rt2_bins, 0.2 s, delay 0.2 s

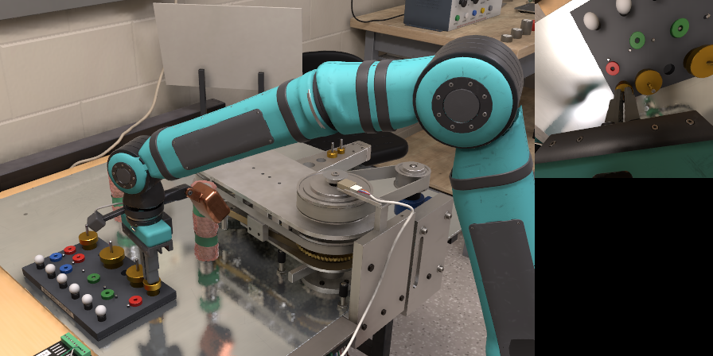R 612 -439 59, 0 0 -100, 37 -93 0, 5. Base. Camera 638 534 730, -22 -87 -45, -97 25 0

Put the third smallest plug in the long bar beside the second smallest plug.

0 128 128 139 128 128 128 255 128 128 128
